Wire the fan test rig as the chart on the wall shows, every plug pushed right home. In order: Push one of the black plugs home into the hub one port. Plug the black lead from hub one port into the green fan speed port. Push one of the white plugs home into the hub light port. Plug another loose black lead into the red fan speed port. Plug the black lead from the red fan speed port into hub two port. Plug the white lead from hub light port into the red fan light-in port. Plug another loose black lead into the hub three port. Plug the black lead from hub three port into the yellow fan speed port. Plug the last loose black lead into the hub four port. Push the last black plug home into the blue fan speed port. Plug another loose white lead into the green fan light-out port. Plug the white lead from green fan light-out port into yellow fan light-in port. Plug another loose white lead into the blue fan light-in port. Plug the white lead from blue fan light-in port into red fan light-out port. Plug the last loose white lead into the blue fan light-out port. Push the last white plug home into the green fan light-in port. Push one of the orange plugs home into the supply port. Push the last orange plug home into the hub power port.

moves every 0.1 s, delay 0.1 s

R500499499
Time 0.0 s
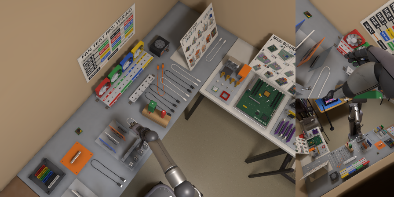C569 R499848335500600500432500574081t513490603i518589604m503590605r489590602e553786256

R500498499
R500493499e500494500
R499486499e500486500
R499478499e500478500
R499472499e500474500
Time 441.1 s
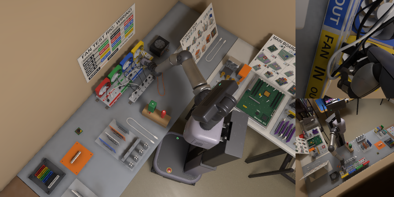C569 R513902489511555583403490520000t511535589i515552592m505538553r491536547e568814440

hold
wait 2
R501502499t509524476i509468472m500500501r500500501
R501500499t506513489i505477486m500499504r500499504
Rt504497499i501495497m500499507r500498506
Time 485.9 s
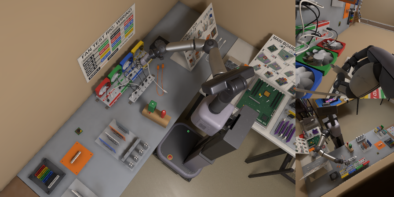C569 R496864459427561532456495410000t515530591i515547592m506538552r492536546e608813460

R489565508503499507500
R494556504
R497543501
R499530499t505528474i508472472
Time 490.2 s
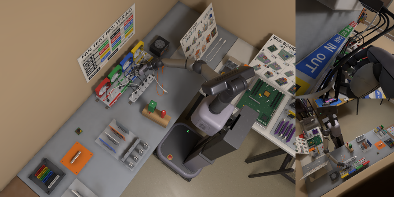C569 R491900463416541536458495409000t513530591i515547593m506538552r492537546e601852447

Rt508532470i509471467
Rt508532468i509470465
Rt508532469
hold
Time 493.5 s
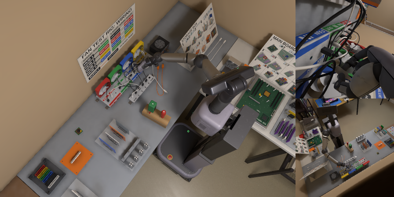C569 R491891463422553534458496409000t514530591i515548593m506538551r491537546e601843452

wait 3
R500500501
R500502503
R500505506
R500508506499500500500
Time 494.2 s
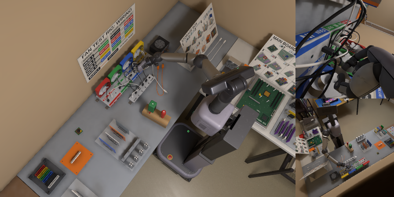C569 R491891464422553534458496409000t514530591i515548593m506539552r492537546e601843452

R500511505
R500513502
R501513500
R500512499
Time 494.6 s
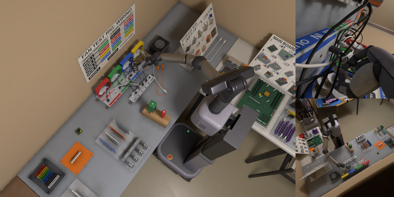C569 R491895465422553533458495409000t514530591i515548593m506539552r492537546e599845450

R500509499
R500506499
R500503499
hold
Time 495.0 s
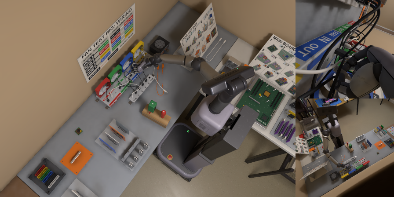C569 R491898466422553533458495409000t514530591i515548593m506539552r492537546e598847449

R500500499
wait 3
R501501498502500504500
R502502497503500508500
R504503497504500511500
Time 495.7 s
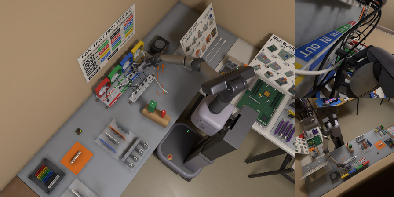C569 R491898466422553533458495409000t514530591i515548593m506539552r492537546e598848448

R504503498504501511500
R503503498503501508500
R500503498
R497502495
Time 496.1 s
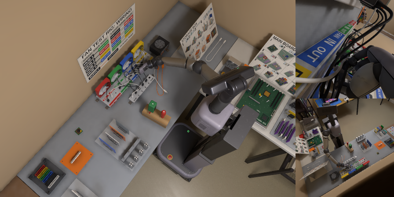C569 R492899465417542536458495409000t514530591i515548593m506539552r492537546e601853446

R494501493
R493500491
R492499491
R494499493
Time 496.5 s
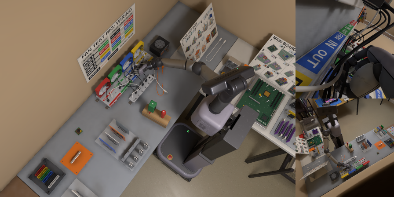C569 R491900463416540536458495409000t514530591i515547593m506539552r492537546e600854445

R497499496
R502500501
R505500503t504522485i505478483m500499501r500499501
R505500504r500499500
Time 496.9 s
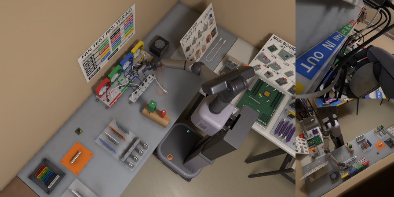C569 R489900462416540536458495409001t514530591i515547593m506539552r492537546e599854445

Rt503519488i504481486
R501500500
R500501499
R499501499
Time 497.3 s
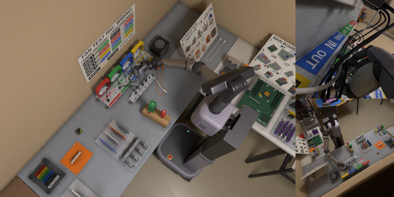C569 R491900463416540536458495409000t514530591i516547593m506538552r492536546e600854445

R499501499
R499501499t504521486i505479484
R499502499t505524483i506477481
Rt506526480i507474477
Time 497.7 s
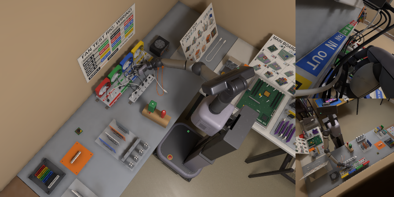C569 R491900463416540536458495409000t513530591i515547593m506538552r492536546e600854445

R500503499t507529476i508473473
Rt507531473i508471470
Rt508532469i509470466
hold
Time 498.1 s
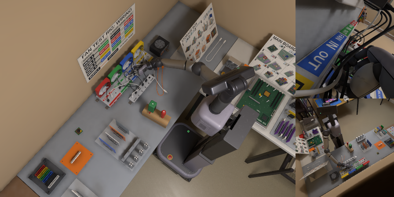C569 R491901463416540536458495409000t513531591i515548593m506538552r492536546e600854445

Ri509469465
hold
hold
R501501497499500500500
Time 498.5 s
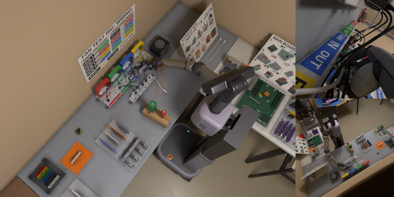C569 R491901464416540536458495409000t513533590i515551593m506538552r492536546e600854445

R503502496
R504502496498500501500
R503503496
R502504497
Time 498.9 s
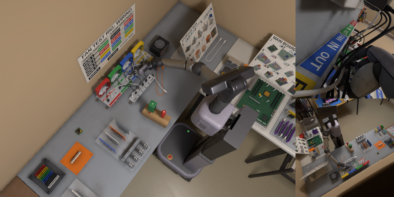C569 R491901464416541536458494409000t512534590i515551593m506538552r492536546e601855445

R501506498499499500500
R500508498498499500500
R500509499
R500509499498500500500t510528472i509466467
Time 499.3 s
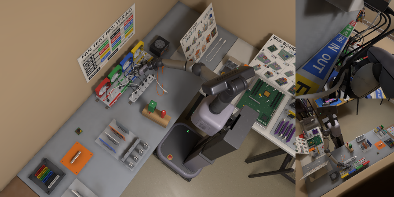C569 R491902464415540535459492409000t511534590i515552593m506538552r492536546e600856444

R501509499499500500500
hold
hold
hold
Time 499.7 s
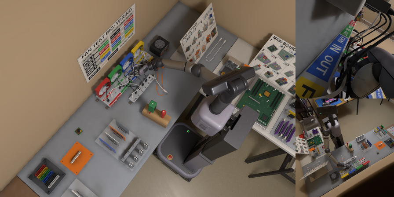C569 R491902464415540534459490409000t509536589i515553593m506538552r492536546e599857443

hold
R500504499t512524477i509467471m500500501r500500501
R500501499t509513489i505477485m500499504r500499504
R500500499t506496500i501494497m500498507r500497506
R500500499501500498500t505489502i500502499m500500505r500498506
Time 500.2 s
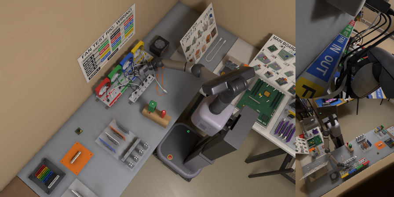C569 R492902464415540534459490409000t509535589i515552593m506537554r492536548e599857443

R500498499499500492500t505490502m500500505r500499505
R499493499497499486500t504491501i499505500m500501503r500500504e496481513
R498490498496499480500t503494500m500500503e490472516
R498490499495499478500i500501500
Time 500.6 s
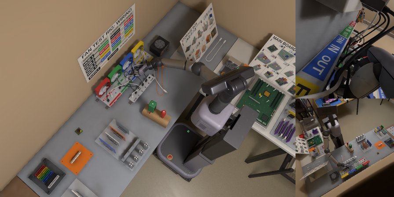C569 R491902463418547533458492409008t515524591i515554592m506536560r492534555e599854445

R498491499495499477500i500499500
R499492500495499477500
R498493499495499476500t499501500
R498493499495500478500t498503500
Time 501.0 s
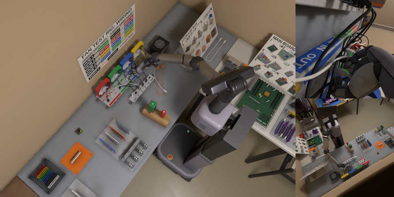C569 R491900463432568528458496409012t516521590i515554592m506536562r492534556e594843449

R499494499497500484500
hold
R500498499
hold
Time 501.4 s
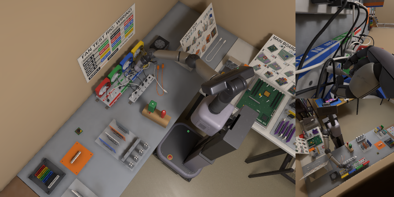C569 R491899463447581524458500409009t515524590i515554592m506536562r492534556e587837448

hold
hold
R499499499
R498498500t500503500i501496500
Rt500504500i501495500
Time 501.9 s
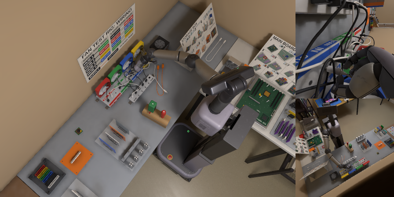C569 R491899463447582524458500409009t515524590i515554592m506536562r492534556e586837448

Ri501495500
Ri500496500
Rt500502500i500497500
hold
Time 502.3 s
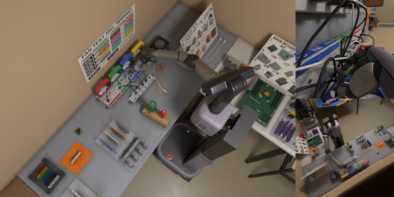C569 R491898463447582524458500409002t515528590i516549592m506536562r492534556e585837448

Rt500503500i500500499
Rt500501499i500498499
Rt500504498i501495498m500500499r500500498
Rt501506496i502492496m500500497
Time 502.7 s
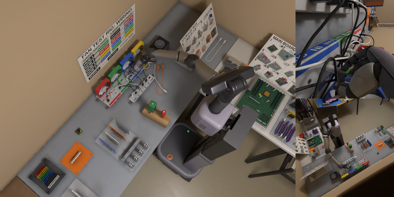C569 R491898463447581524458500409000t515529591i515548592m506536562r492534556e585837448

R500500499t501508496i502491496r500500497
R501503499499500500500m500500497
R501505499498500500500m500500497r500500498
R502508499498500500500r500500498
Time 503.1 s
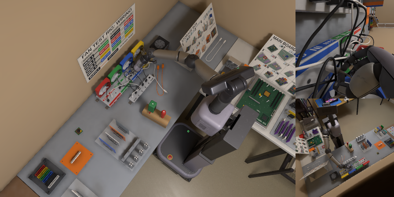C569 R491898463447581524458500409001t515529590i517548592m506537559r492534553e585837448

R502510499498500501500m500500497r500500498
R502512499498500501500
R502512500498500501500i500491495m500500498r500500498
R502513500497500500500m500500498r500500498
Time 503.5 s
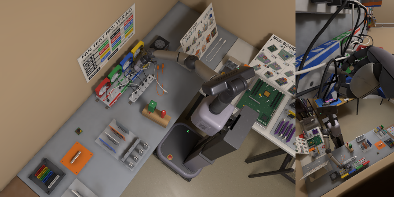C569 R491900463446581522458497409001t513529590i517547592m506537556r492534551e585838447

R501514499498499500500
R501514499499492499500
R501512498499487499500m500501499r500501499
R502509497500487499500e456500458
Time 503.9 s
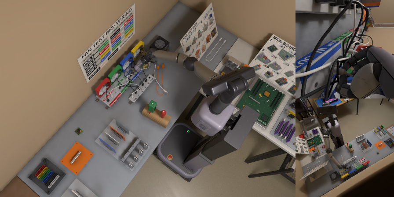C569 R491901463445581519460494409000t511529589i515547591m506537553r492534549e582840444

R503507497500492500500e467499466
hold
Rr500501499
hold
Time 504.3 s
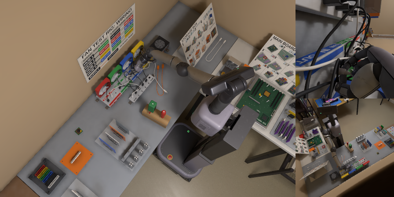C569 R491902462443581512470494405001t511529589i515547591m506538553r492535548e570839434

hold
hold
R502499499503497498500t504507498i502493497m500500501e513500516
R502494499506494497500t504504499i501498498m500499504r500499503
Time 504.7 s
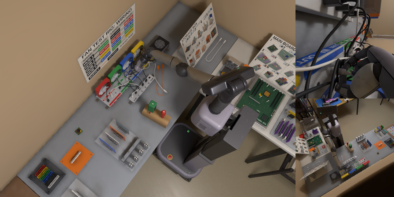C569 R491902462443581512471494405001t511529589i516547591m506538553r492536547e570839434

R501489499506494497500t503499501i499503500m500500505r500500506
R500486499t502498501i498505500m500498507r500499506
R500487498t502498500i499504500m499499508r500499505
Rt501498500m500500503r500499503
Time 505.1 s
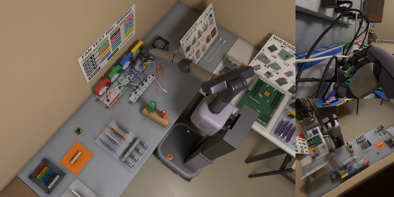C569 R491899463445582513476500403003t514528591i515551592m506536559r492535553e575837439

Rm500500502
Rt500499500m500501501
Rm500500501
hold
R503495499
